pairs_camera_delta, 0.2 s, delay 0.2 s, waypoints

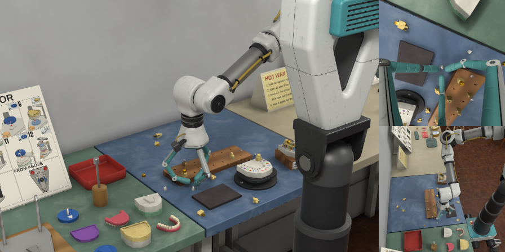R 12 177 1696, 2 91 42, -47 -37 81, 17, tips 0 -15 167, 13 7 167, -13 8 167. Base. Camera 869, -1 -91 -42

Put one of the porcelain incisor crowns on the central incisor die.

position x=+0 y=+3 z=+1 rotation rx=+0.1 ry=+1.2 rz=+0.8 grip=-1 index index_x=+0 index_y=+0 index_z=+0 middle middle_x=+0 middle_y=-1 middle_z=+0
